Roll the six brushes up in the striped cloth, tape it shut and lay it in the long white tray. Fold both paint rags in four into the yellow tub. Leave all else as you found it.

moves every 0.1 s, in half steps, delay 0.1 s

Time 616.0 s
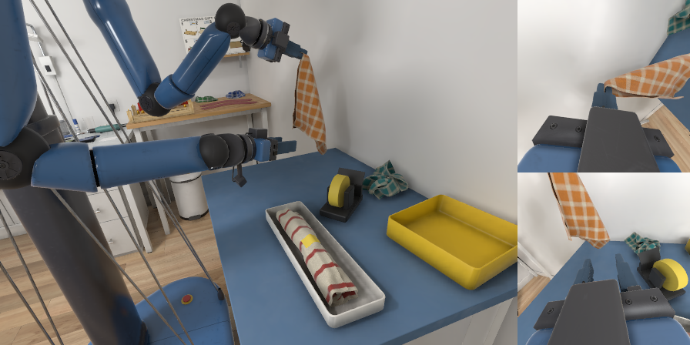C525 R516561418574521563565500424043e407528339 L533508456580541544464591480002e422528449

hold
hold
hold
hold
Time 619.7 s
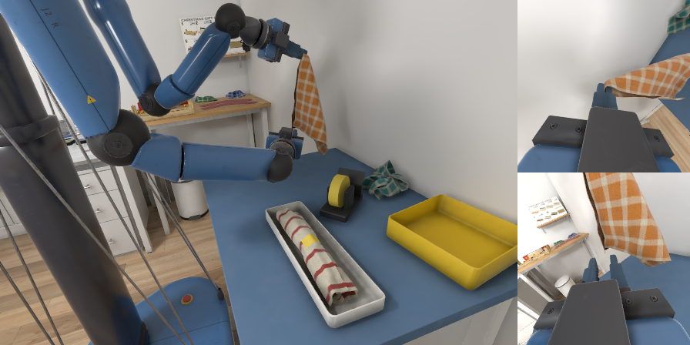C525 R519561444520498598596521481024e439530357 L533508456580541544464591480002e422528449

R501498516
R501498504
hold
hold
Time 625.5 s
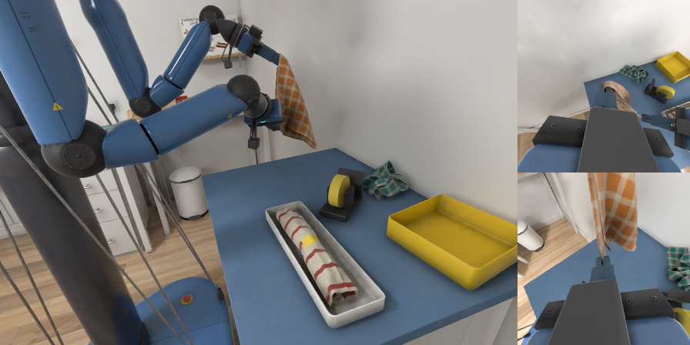C525 R510554439531556577595485472002e425531350 L518512470583556500488517402002e409530458

R494492489486496493500 L486506511470494504500
R494492489486496493500 L486508511472494504500
R494490491486496493500 L486508511472494504500
R494490491484496493500 L484508511470494504500
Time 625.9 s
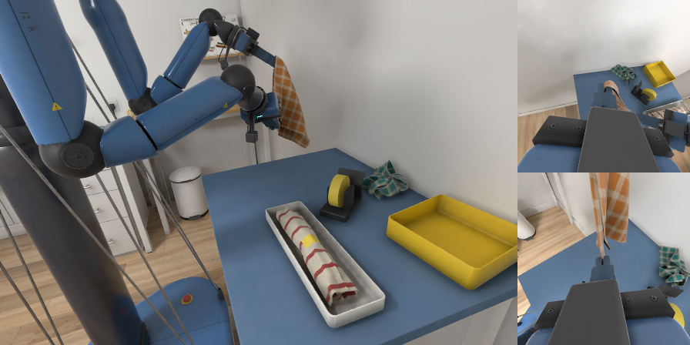C525 R508552437533562571594477476002e425531350 L514513473581557490493494400002e408530458

R496490491484498493500 L484508511470494504500
R496490491486498493500 L486508509470494504500
R494490493488496492500 L487508509474494503500
R497496495 L493506506484496501500
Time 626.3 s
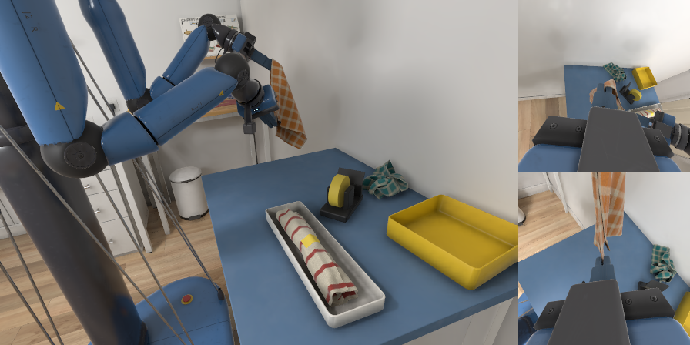C525 R507550434535567565593469482002e425531350 L511515475580556481498471404002e407531459

R500498498498500498500
R500500500498500500500
R500500500
hold
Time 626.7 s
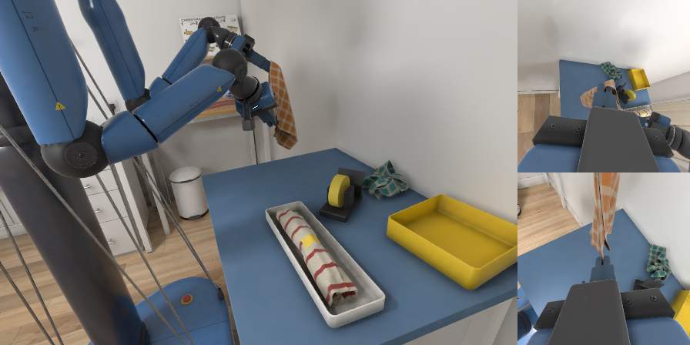C525 R507549434536569563593467484002e425531350 L510516476580555478500464407002e406531459

hold
R500496498498500498500 L495500503492500502500
R497492495491498496500 L489504506480496504500
R496490493486496493500 L487508509472494504500
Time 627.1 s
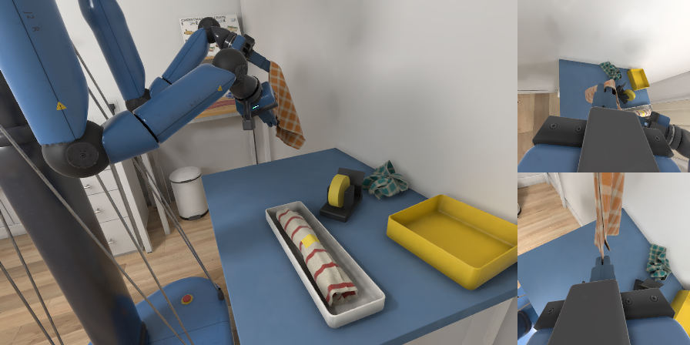C525 R507549434536569562593467484002e425531350 L510516476580555477500462407002e406531459

R496490493486496493500 L486510509470494504500
R498490492486498493500 L486510509470494504500
R499490494484498493500 L486508509470494504500
R497490495484496493500 L485508507470494504500
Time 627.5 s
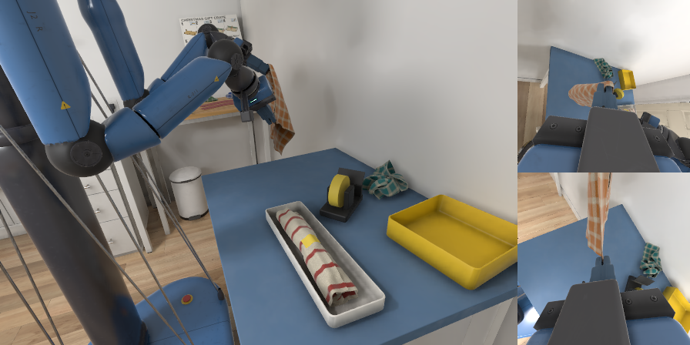C525 R506547432538573556591460490002e426531351 L507518478580552469505443418002e404531459

R497490496486496493500 L487508507470494504500
R497490496488496492500 L487508507473494508500
R500490498489494494500 L485508507474494513500
R500490498489494496500 L485508507475494515500
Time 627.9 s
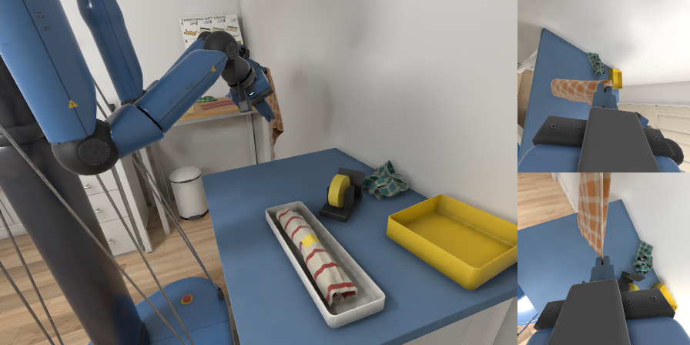C525 R506545431541577549589454497002e428531352 L504520479579547461511426433002e403531458

R498488498491494496500 L487508507475496515500
R498488500491492494500 L487508505475496515500
R500490500491492494500 L485508505475496515500
R498490500491494496500 L485510505475496515500
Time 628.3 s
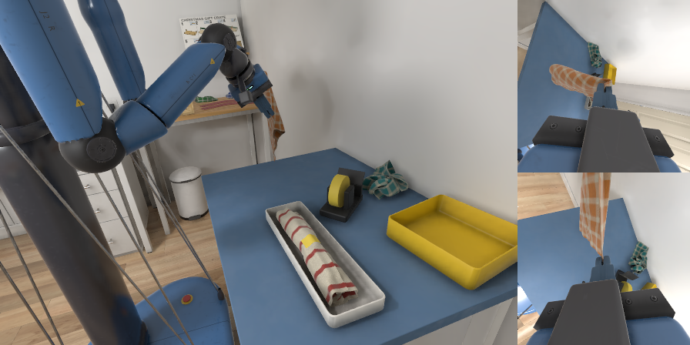C525 R506542431542579545587451505002e430531354 L501522481575548455523417450002e404531460

R498488500491494496500 L485510505475496515500
R498490500491492494500 L487508505477496515500
R498490500491492494500 L487508505477496515500
R498488500491494496500 L485508505475496515500
